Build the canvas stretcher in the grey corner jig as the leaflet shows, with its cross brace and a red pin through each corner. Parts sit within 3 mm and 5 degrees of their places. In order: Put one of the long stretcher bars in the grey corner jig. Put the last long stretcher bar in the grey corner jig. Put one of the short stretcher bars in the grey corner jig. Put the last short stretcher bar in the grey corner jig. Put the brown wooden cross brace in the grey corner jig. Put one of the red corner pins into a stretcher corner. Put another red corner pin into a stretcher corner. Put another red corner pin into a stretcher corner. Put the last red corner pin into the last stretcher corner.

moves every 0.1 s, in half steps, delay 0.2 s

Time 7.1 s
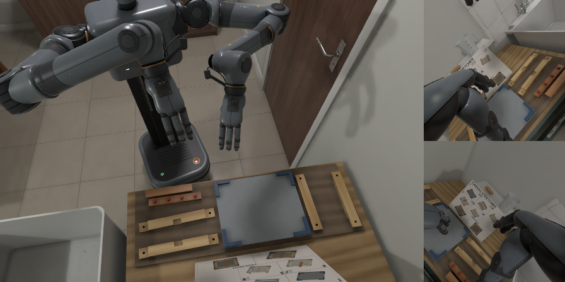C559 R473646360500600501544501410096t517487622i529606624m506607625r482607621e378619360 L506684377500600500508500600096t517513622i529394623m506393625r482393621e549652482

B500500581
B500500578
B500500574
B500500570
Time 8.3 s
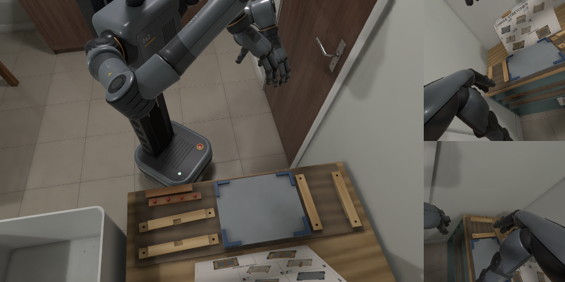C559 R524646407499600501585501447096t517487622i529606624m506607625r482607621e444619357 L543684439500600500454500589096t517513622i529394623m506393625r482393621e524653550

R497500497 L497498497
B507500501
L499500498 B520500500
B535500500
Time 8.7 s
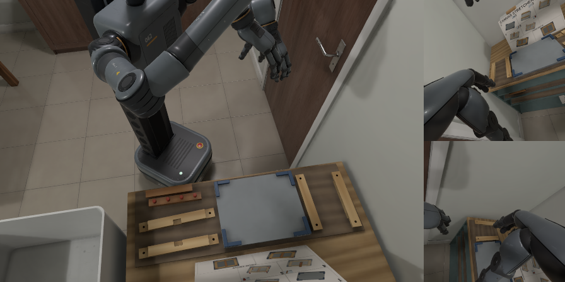C559 R526645410500600500586500449096t517487622i529606624m506607625r482607621e448620357 L544684442501600500451501587096t517513622i529394623m506393625r482393621e523653552

B547500500
R514506493 B555500500
B557500501
B555500501
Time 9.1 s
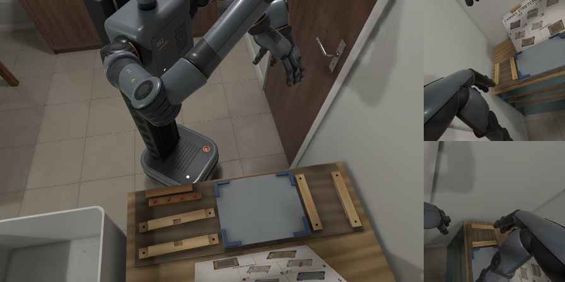C559 R543646400500600501586501449096t517487622i529606624m506607625r482607621e464620347 L561684432501600500451500587096t517513622i529394623m506393625r482393621e539653543

B549500501
B539500500
B524500500
hold
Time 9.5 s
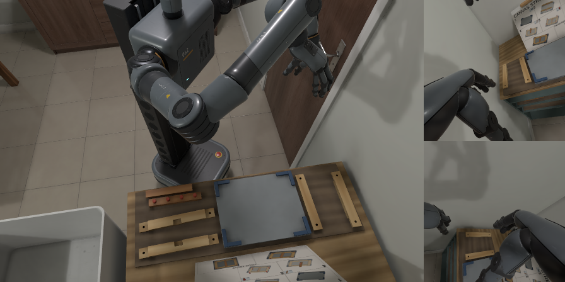C559 R561646389499600501586501449096t517487622i529606623m506607625r482607621e482620337 L579685421500600500451500587096t517513622i529394623m506393625r482393621e557653532

B501500495
B499500485
B500500473
R504504492 B500500462
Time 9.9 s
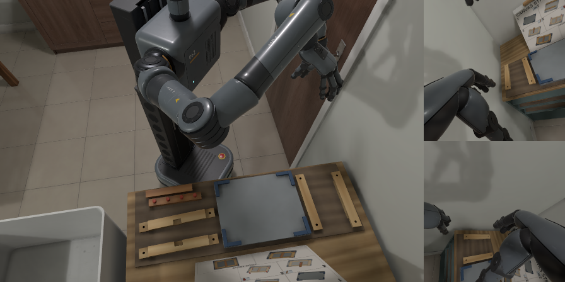C559 R561645387500600500586501448096t517487622i529606623m506607625r482607621e483619335 L580684419501600500452501588096t517513622i529394623m506393625r482393621e560653529

R505504490 L506504492 B500500454
B500500446
R494496500 L494496500 B500500439
B500500432
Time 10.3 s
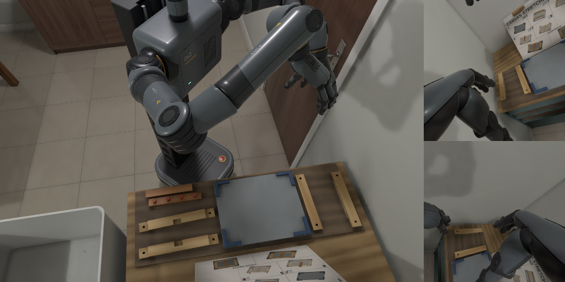C559 R553646372499600501578501437096t517487622i529606623m506607625r482607621e467620332 L576685402500600500464500593096t517513622i529394623m506393625r482393621e570653514

L497500499 B500500427
R499502498 B500500423
B500500419
B500500418
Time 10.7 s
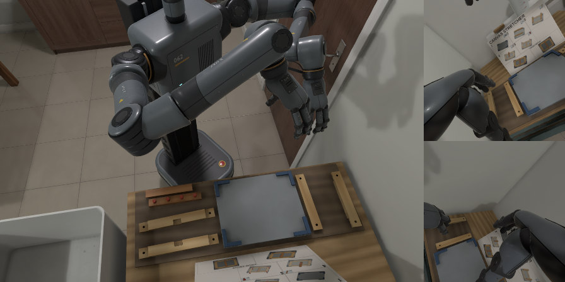C559 R533645354500600501563501422096t517487622i529606623m506607625r482607621e441620332 L562684377500600500485500599096t517513622i529394623m506393625r482393621e580653488

B500500417
B500500419
B500500421
B500500426
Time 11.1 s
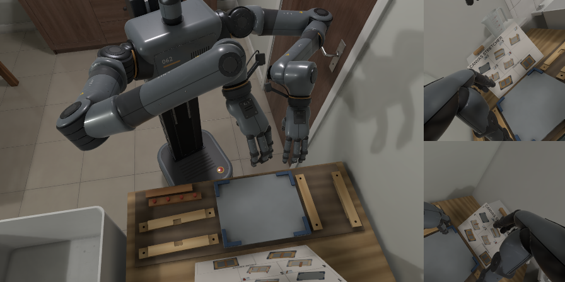C559 R507645337500600501542501409096t517487622i529606623m506607625r482607621e413620339 L540684354500600500509500600096t517513622i529394623m506393625r482393621e586653457

B500500430
B500500436
B500500444
L501498502 B500500453
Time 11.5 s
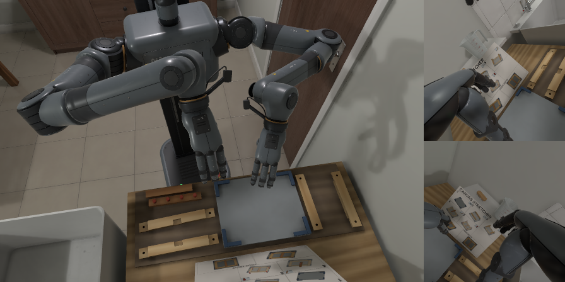C559 R482646329500600501522501403096t517487622i529606623m506607625r482607621e390620350 L518684338500600500530500595096t517513622i529394623m506393625r482393621e584653429

R503500501 B500500462
R504500501 B500500472
L503500501 B500500482
L503500501 B500500492
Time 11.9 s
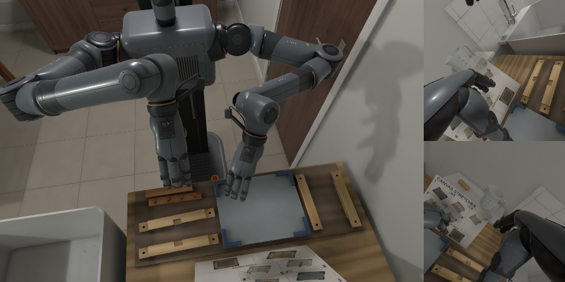C559 R467646326500600501510501401096t517487622i529606623m506607625r482607621e378620359 L504684331500600500541500591096t517513622i529394623m506393625r482393621e580653414

R503498501 L503500501
L503500501
hold
R500500500
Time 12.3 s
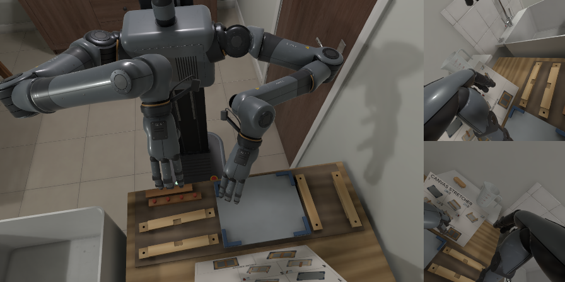C559 R466645326500600501509501400096t517487622i529606623m506607625r482607621e377620360 L502684330500600500543500590096t517513622i529394623m506393625r482393621e580653412

hold
hold
L491508499500496500500t500496501i500504501m500504500r500505500
L480520497501492502500t500491502i499509501m500510500r501510500
L462540494501484502500t500490501i499512501m500512500r501512500
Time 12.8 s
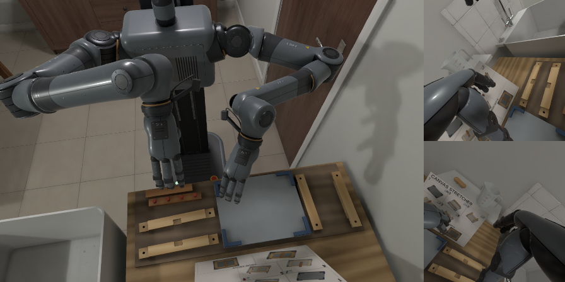C559 R466645326500600501509501400096t517487622i529606623m506607625r482607621e377620360 L502684330500600499542500591096t517513622i529394624m506393625r482393621e580653412

L448556491501478502500t500488500i499512500m500512500r501512500
L437566490501476504500t500489500i499511500m500512500r501512500
L435570491501476504500t500488500i499510500m500511500r501511500
L438576492501474502500t500490500i500505500m500503500r501506500
